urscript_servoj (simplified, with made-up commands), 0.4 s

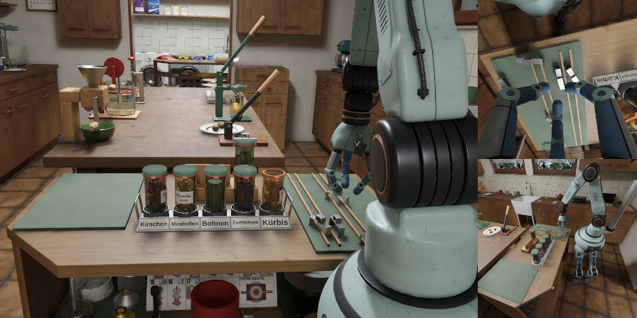R joints 119 21 131 15 33 -70, -191 -319 135, 1 0 -100, 47 -88 1, 29, tips 0 -23 145, 19 11 145, -19 11 145. Torso joints 268. Base. Camera 407 341 465, -42 -86 -30, -90 43 3
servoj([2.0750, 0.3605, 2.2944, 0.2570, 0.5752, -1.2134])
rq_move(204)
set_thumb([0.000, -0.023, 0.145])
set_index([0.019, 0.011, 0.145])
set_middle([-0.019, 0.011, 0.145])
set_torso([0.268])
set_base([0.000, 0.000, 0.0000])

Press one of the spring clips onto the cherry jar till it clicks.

servoj([2.2385, 0.4277, 2.3676, 0.2421, 0.4534, -1.3247])
rq_move(191)
set_thumb([0.000, -0.026, 0.146])
set_index([0.022, 0.013, 0.147])
set_middle([-0.023, 0.013, 0.147])
